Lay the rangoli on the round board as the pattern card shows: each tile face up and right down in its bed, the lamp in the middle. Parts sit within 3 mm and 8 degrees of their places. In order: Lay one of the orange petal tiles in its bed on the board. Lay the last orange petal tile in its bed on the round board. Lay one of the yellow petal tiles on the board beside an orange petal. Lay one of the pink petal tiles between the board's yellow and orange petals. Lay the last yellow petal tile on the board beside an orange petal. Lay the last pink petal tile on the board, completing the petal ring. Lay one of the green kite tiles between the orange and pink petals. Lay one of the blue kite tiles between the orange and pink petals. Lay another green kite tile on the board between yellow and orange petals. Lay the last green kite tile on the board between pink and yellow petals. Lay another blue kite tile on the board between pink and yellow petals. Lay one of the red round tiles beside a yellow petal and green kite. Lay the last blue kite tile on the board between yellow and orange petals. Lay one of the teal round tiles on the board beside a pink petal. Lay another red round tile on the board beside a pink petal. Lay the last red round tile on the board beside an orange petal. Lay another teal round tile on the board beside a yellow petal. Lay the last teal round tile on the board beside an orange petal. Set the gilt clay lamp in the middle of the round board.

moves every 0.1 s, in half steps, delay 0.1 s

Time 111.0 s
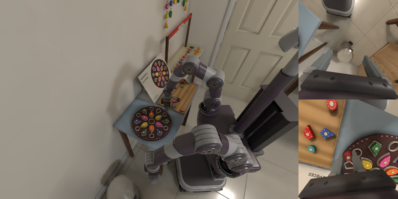C550 R526745427500600501498501400027e555625417 L496727303500600500502500400094e545621304

R489512470
R494506485
hold
hold
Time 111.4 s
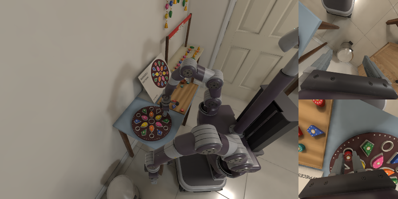C550 R523748421500600501499501400027e551627413 L496727303500600500502500400094e545621304

hold
R503508500
R503516500
R502518501
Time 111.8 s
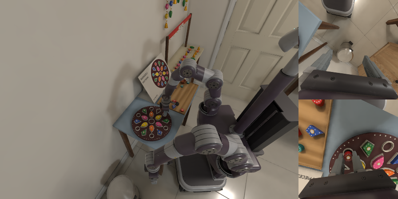C550 R523749421500600500499500400027e551627414 L496727303500600500502500400094e545621304

R502514501
R501510498
R501508498499500502514
R503504500500500500507
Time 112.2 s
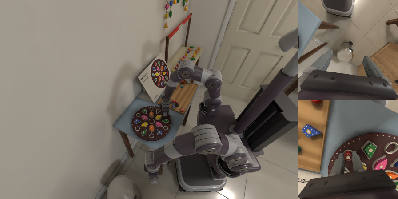C550 R523752421499600500499500400041e548630415 L496727303500600500502500400094e545621304

R503500500500500500500
hold
hold
hold
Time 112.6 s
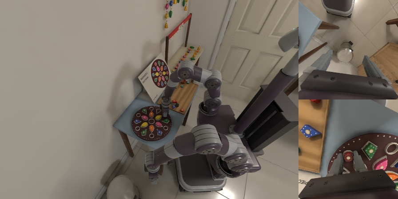C550 R523753421499600500499500400034e548630415 L496727303500600500502500400094e545621304

hold
R502484501
R502470501500498500500
R507460504500492500500
R514456509500484500510
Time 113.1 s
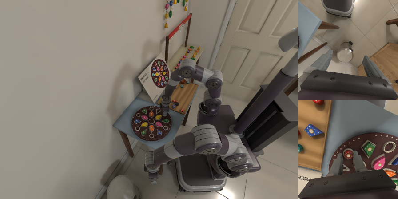C550 R523749422499600500500500400034e550628414 L496727303500600500502500400094e545621304

R522468521500468500500
R530486530501454498500
R536496538501444498500
R541498542501440498500e527498520 Le500498500
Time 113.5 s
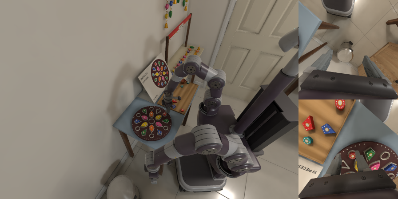C550 R529743428499600500533500405044e557623417 L496727303500600500502500400094e545621304

R545498543503438500500
R545500543503436500500
R543504542501436498500
R541510542501436498500
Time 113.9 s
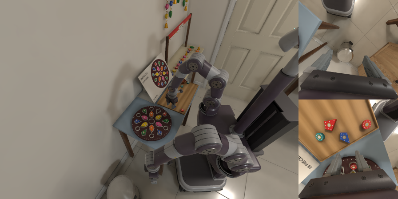C550 R537743436499600500568500426044e562622420 L496727303500600500502500400094e545621304

R539516538501444498500
R536522532503452500500
R525520523503466500500
R515516513501478498500
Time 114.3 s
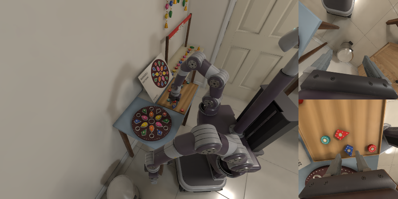C550 R544747443499600499591500458044e564624427 L496727303500600500502500400094e545621304

R508508506501490498500
hold
hold
hold
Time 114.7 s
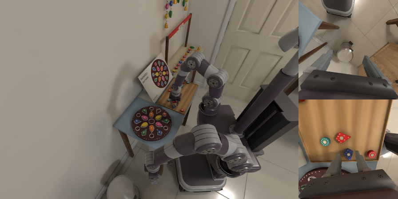C550 R546749445500600500593500464044e564626429 L496727303500600500502500400094e545621304

R501510498
R501520498
R501526498
R501524498
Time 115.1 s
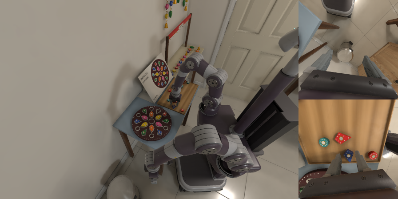C550 R546753445500600500593500464044e562629431 L496727303500600500502500400094e545621304

R501518498
R504510498
hold
hold
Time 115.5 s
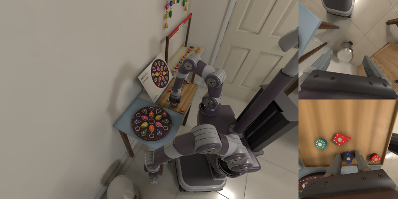C550 R546756445500600500593500464044e561631432 L496727303500600500502500400094e545621304

hold
R500498500500500500460
R500500500500500500460
R501500498500500500467
hold
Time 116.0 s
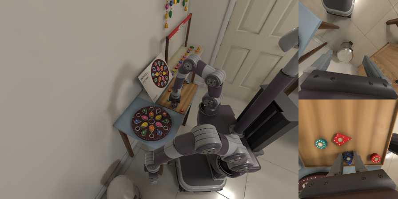C550 R545756445500600500593500464033e561631432 L496727303500600500502500400094e545621304

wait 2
R501486498
R501470498
R495454496
R482448493500502500500
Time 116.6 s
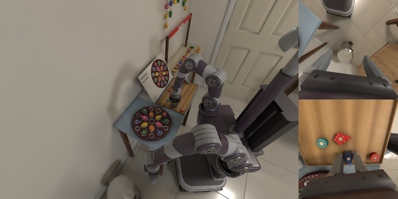C550 R545753445500600500593500464033e562629431 L496727303500600500502500400094e545621304

R459458484500506500500
R432472475500508500500
R409488468499512502500
R395500464499514502500
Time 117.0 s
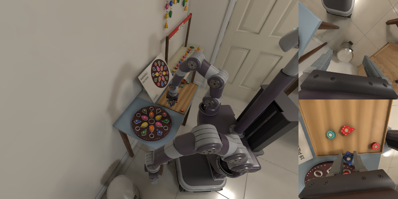C550 R537744442500600501592500461033e562624424 L496727303500600500502500400094e545621304

R399510465499514502500
R412514468497512503500
R438514477497510503500
R460510485
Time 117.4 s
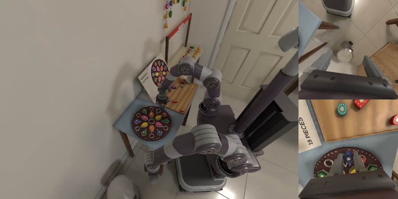C550 R516746435501600500588499452033e550629420 L496727303500600500502500400094e545621304

R482506493
hold
hold
R501498498500502500500
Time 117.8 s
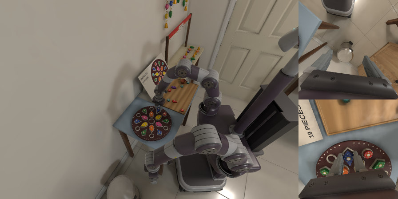C550 R511748433500600500586500450033e546632420 L496727303500600500502500400094e545621304

hold
R501498498500500500500
R503500500
R502506501
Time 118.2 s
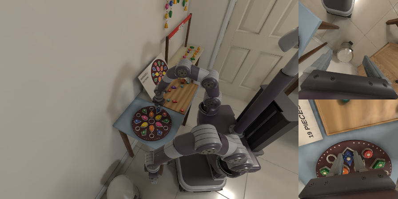C550 R511748433500600500586500449033e546632420 L496727303500600500502500400094e545621304

R500514500
R501516498
R503516500
R503512500
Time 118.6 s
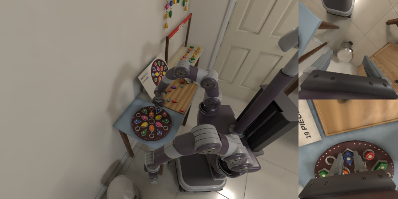C550 R511751433500600500586500449033e545634420 L496727303500600500502500400094e545621304

R501506498500500500514
R501502498500500500507
hold
hold
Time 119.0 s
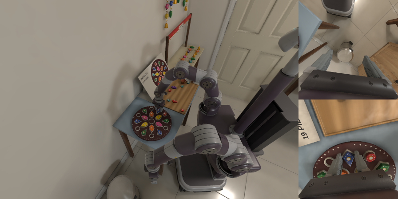C550 R511753433501600500586499449040e544635421 L496727303500600500502500400094e545621304

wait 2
R500484500
R503470503
R511458509
R522458521
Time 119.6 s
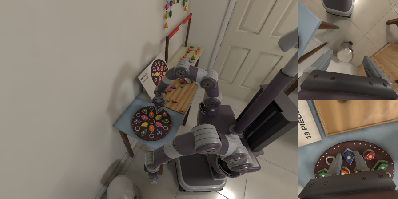C550 R511750433500600500586500449040e545633420 L496727303500600500502500400094e545621304

R537468544
R552484562
R565498578502502501500
R574508586
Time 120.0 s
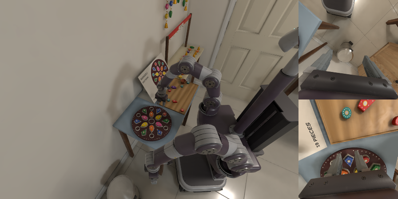C550 R518743442500600499586500449040e552628424 L496727303500600500502500400094e545621304

R569516579
R562522570
R544520550
R527516530
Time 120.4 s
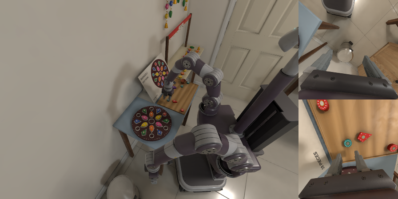C550 R532746458499600499586500448040e559629435 L496727303500600500502500400094e545621304

R513508513
hold
R503498500
hold
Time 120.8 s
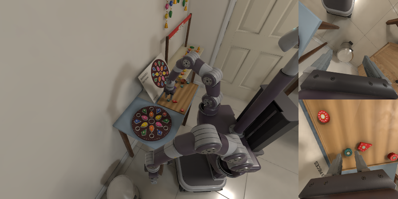C550 R535749463499600500586500448040e560631438 L496727303500600500502500400094e545621304

R503500500
R501510498500502500500
R500520497
R500524497
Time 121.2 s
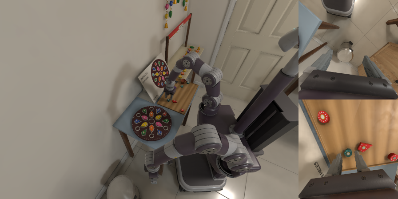C550 R535750463500600500585500448040e560632438 L496727303500600500502500400094e545621304

R500524500
R503518500
R503508500
R501502498
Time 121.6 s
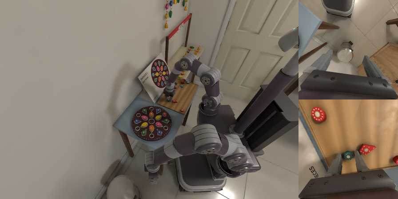C550 R535755463500600500585500448040e558636440 L496727303500600500502500400094e545621304

hold
hold
R501498498500500500460
hold
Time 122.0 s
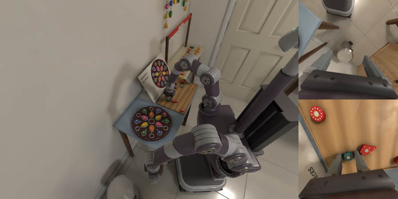C550 R535756463500600500585500448040e557636440 L496727303500600500502500400094e545621304

hold
hold
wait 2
R503484500
R501468498
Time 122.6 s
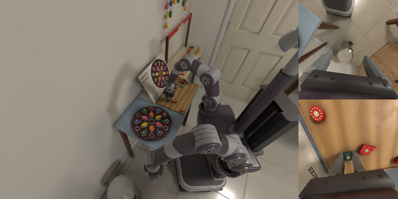C550 R535756463500600500585500448027e557636440 L496727303500600500502500400094e545621304

R501454490
R498448477
R494458454
R489472429
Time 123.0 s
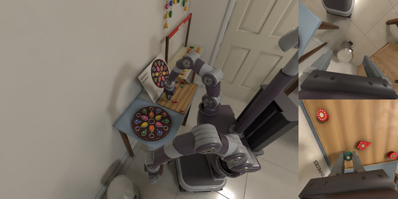C550 R535747461499600500585501448027e560629436 L496727303500600500502500400094e545621304

R484486403
R482496388
R481500382497498500500
R482498381
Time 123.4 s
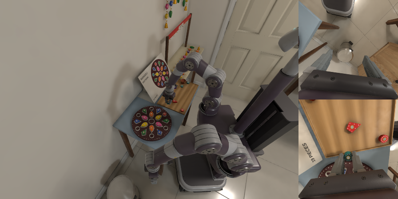C550 R531744442500600501585501447027e559624424 L496727303500600500502500400094e545621304

R482498381
R481500380
R481502380497498500500
R482506381
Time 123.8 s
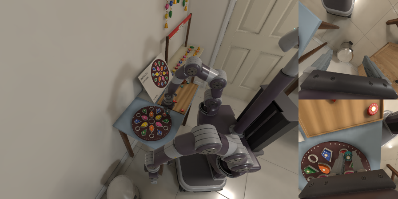C550 R527744417500600501585501448027e556623410 L496727303500600500502500400094e545621304

R485512391
R486516408
R490516434
R495512459496498502500
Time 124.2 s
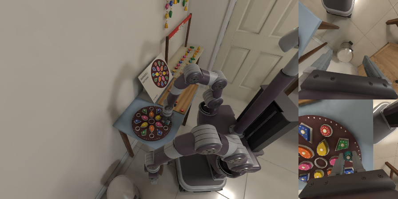C550 R524746395500600502586501449027e552625397 L496727303500600500502500400094e545621304

R498506480
hold
hold
hold
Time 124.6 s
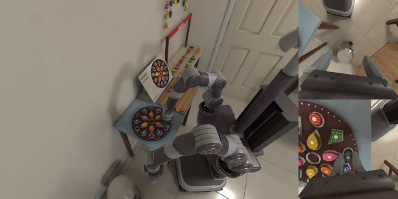C550 R523748389500600500586500450027e551627394 L496727303500600500502500400094e545621304

hold
R502508501
R502516501500502500500
R502518501
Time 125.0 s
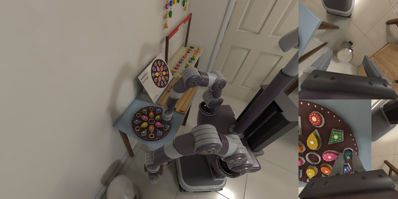C550 R523749389500600500586500450027e550627394 L496727303500600500502500400094e545621304

R503514500
R501510498
R501508498500500500515
R502504501500500500507
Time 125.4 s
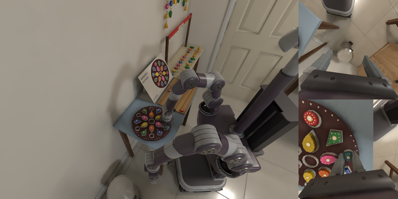C550 R523752389500600500586500449027e548630394 L496727303500600500502500400094e545621304

hold
hold
hold
hold
R503484500
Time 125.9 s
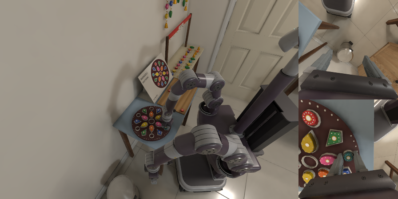C550 R523753389500600500586500449034e548630394 L496727303500600500502500400094e545621304

R502470501
R493460512
R487458528500502500504
R489470556500504500500
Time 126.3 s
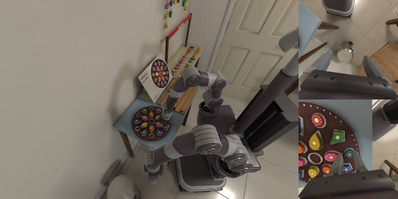C550 R521746391500600500586500449034e551626395 L496727303500600500502500400094e545621304

R499484585500506500500
R522494605501506498500
R548498611503508500500
R573498603503508500500
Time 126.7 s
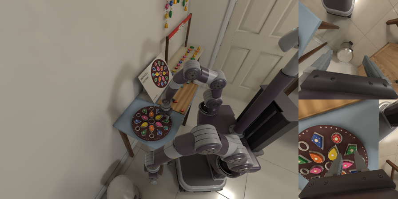C550 R525743412500600499583500444038e555623408 L496727303500600500502500400094e545621304

R590500591503508500500
R605504575503508500500
R613510561503510500500
R610516540503514497500
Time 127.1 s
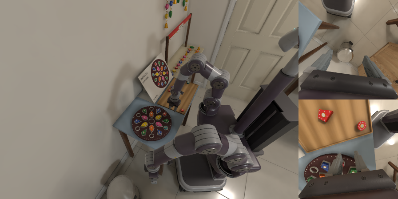C550 R543744428499600499580500440038e563621416 L496727303500600500502500400094e545621304

R600522524503516497500e538510526 Le500498500
R572522511503514497500
R547516503501510498500
R524508499501506498500
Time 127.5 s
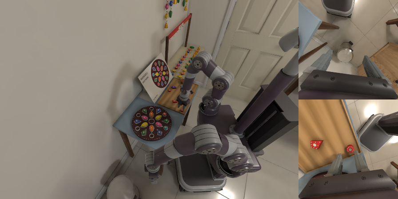C550 R560748432500600500573500432038e571622423 L496727303500600500502500400094e544621304

hold
hold
hold
R504510501
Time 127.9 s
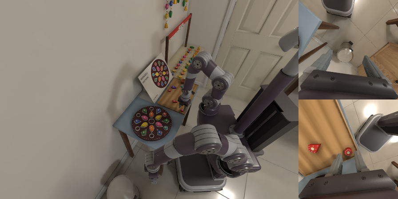C550 R562749432500600500572500431038e571623424 L496727303500600500502500400094e544621304

R506520502
R503524503e491524511 Le500498500
R503524500e496524505 Le500496500
R501518498e497518503
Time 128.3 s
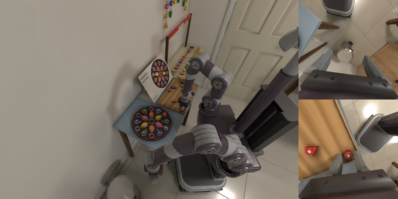C550 R562754433500600500572500431038e569628426 L496727303499600500502500400094e544620304

R501508498e499510502
R503502500e500504500
R503500500500500500462e500502500
Re500502500
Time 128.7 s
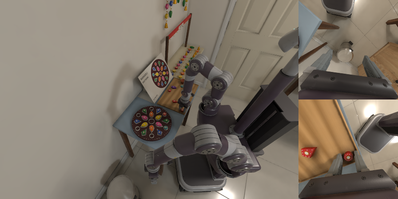C550 R562755432500600500572500431038e569629426 L496727303500600500502500400094e544621304

hold
hold
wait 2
R501484498e496486505 Le502500501
R500470500e496470502 Le500502500
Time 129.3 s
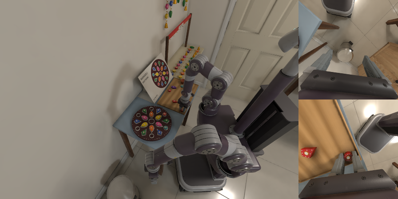C550 R562755432500600500572500431027e569629426 L496727303500600500502500400094e545621304

R493456499500498500500e493458499 Le500502500
R480450496500492500500e480452499 Le500502500
R453460494500488500500
R424476491500486500500
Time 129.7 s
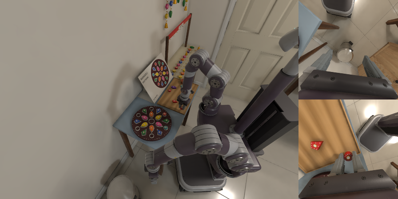C550 R557745432500600500575500434027e566619425 L496727303500600500502500400094e545621304

R397488486500490500500
R378494484
R371496483499502502500
R368498483497508503500
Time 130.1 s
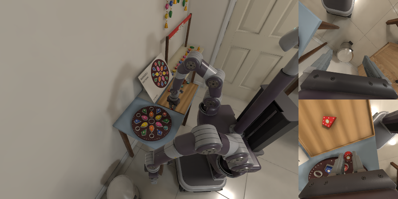C550 R536744430501600501578500437027e558620420 L496727303500600500502500400094e545621304

R369498485497514503500
R369496485499516504500
R369496485500520503500
R371498486499522502500
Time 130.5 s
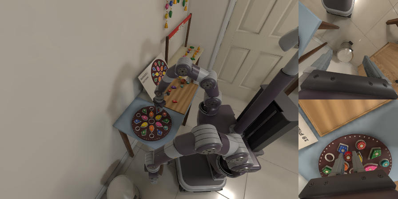C550 R508744427501600500571500430027e545626417 L496727303499600500502500400094e545621304

R368500486499524502500
R371504486500524503500
R384510486500522503500
R401514487499520504500
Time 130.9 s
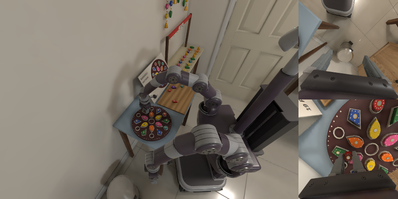C550 R481745424502600500558499419027e532638414 L496727303499600500502500400094e545621304

R430514491499516504500
R457510495500510503500
R478504498
hold
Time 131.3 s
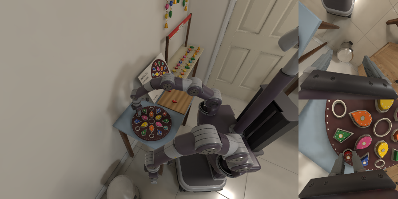C550 R467748422501600500550499413027e524651413 L496727303499600500502500400094e545621304

hold
hold
R503506500
R501514498
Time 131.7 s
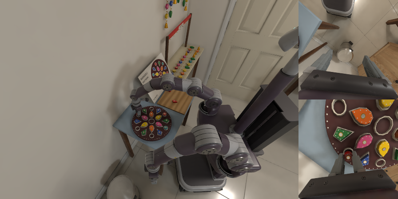C550 R467748422500600500550500413027e524652413 L496727303500600500502500400094e545621304

R501518498
R503516500
R503512500
R501506498500502500514
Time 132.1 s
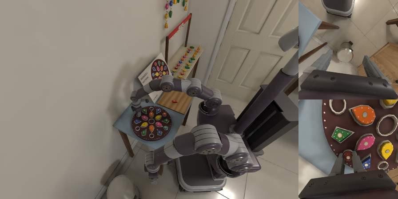C550 R467752422501600500550500413027e523654413 L496727303500600500502500400094e545621304

R501502498500500500507
hold
hold
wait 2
R503484500
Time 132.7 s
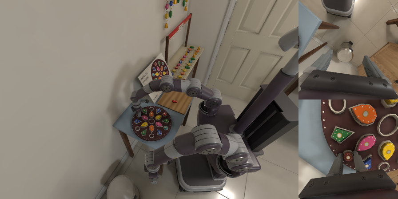C550 R467753422501600500550499413034e522655413 L496727303500600500502500400094e545621304

R504470501
R511458509
R525456521500502500504
R543468539500504500500
